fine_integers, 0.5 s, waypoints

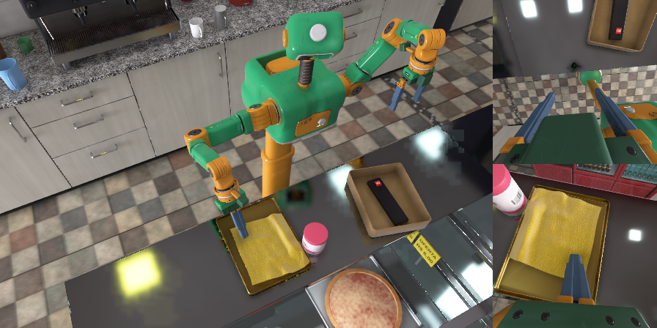R 382 -386 1182, 48 6 -88, 11 -99 -1, 0. L 272 232 1347, 0 0 -100, 0 -100 0, 80. Camera 854 -570 2183, -56 24 -80, 43 90 -3
38243,-38551,118164,-30043,-1701,-7657,0,27249,23213,134670,31409,-2,-40,8000

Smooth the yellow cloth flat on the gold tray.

36652,-41297,116871,-30079,-1700,-7551,0,27282,23449,134617,31407,-3,-39,8000
